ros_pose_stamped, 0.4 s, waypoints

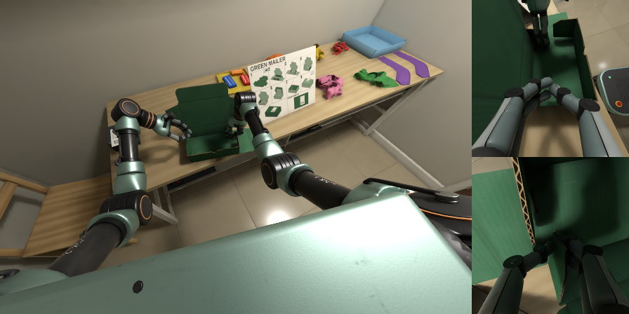R 639 -125 24, 11 20 -97, 14 97 21, 0, tips 0 -1 143, 12 14 148, -12 11 148. L 614 87 124, 8 -66 -75, -98 10 -20, 0, tips 0 7 146, 12 -5 147, -12 -6 147. Base. Camera 121 -16 670, 51 -12 -85, -23 -97 0
right_pose: {position: {x: 0.6390, y: -0.1247, z: 0.0244}, orientation: {x: 0.076, y: 0.990, z: 0.104, w: 0.047}}
right_gripper: {position: 0.0000}
right_thumb: {thumb_x: 0.0000, thumb_y: -0.0007, thumb_z: 0.1425}
right_index: {index_x: 0.0115, index_y: 0.0140, index_z: 0.1484}
right_middle: {middle_x: -0.0115, middle_y: 0.0106, middle_z: 0.1478}
left_pose: {position: {x: 0.6139, y: 0.0868, z: 0.1244}, orientation: {x: 0.601, y: -0.715, z: 0.300, w: 0.194}}
left_gripper: {position: 0.0000}
left_thumb: {thumb_x: 0.0000, thumb_y: 0.0069, thumb_z: 0.1455}
left_index: {index_x: 0.0115, index_y: -0.0048, index_z: 0.1471}
left_middle: {middle_x: -0.0115, middle_y: -0.0056, middle_z: 0.1471}
base: {forward: 0.0000, left: 0.0000, turn_left: 0.000}

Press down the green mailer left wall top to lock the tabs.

right_pose: {position: {x: 0.6391, y: -0.1247, z: 0.0236}, orientation: {x: 0.076, y: 0.991, z: 0.103, w: 0.047}}
right_thumb: {thumb_x: 0.0000, thumb_y: 0.0187, thumb_z: 0.1301}
right_index: {index_x: 0.0115, index_y: -0.0094, index_z: 0.1383}
right_middle: {middle_x: -0.0115, middle_y: -0.0099, middle_z: 0.1375}
left_pose: {position: {x: 0.6130, y: 0.0800, z: 0.1195}, orientation: {x: 0.636, y: -0.565, z: 0.425, w: 0.308}}
left_thumb: {thumb_x: 0.0000, thumb_y: -0.0101, thumb_z: 0.1358}
left_index: {index_x: 0.0115, index_y: 0.0095, index_z: 0.1392}
left_middle: {middle_x: -0.0115, middle_y: 0.0087, middle_z: 0.1398}
base: {forward: 0.0002, left: 0.0000, turn_left: 0.000}
